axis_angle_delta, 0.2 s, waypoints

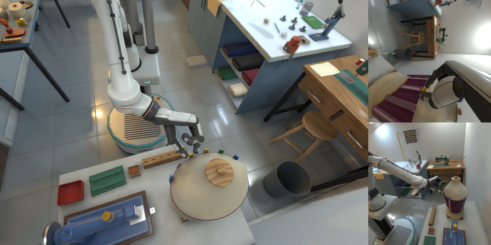R 727 244 309, 73 24 -64, -33 94 -1, 4, tips 37 51 177, 30 90 178, 9 62 106, -14 57 94, -30 54 89. Camera 949 143 881, -52 15 -84, 17 98 7

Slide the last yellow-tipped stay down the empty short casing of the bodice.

position: 0.0 0.0 0.1; gripper: 1.1; thumb: -0.3 -0.6 0.0; index: -0.1 0.3 0.0; middle: 0.0 0.0 0.0; ring: 0.0 0.0 0.0; little: 0.0 0.0 0.0
